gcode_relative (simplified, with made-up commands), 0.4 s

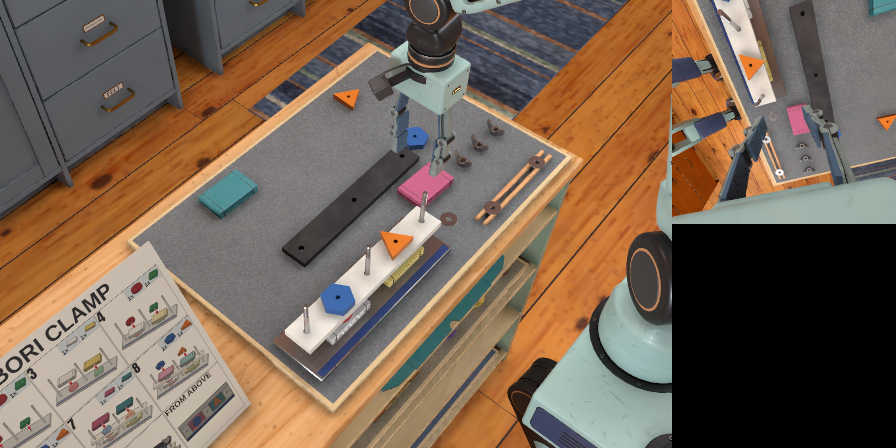R 449 -63 185, 0 1 -100, 100 -3 0, 61. Base. Camera -1 648 1064, 40 -47 -79, -75 -66 0

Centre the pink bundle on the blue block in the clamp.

G91 G1 X20.5 Y-61.1 Z-58.6 A-0.1 B0.0 C-0.9 S61.1
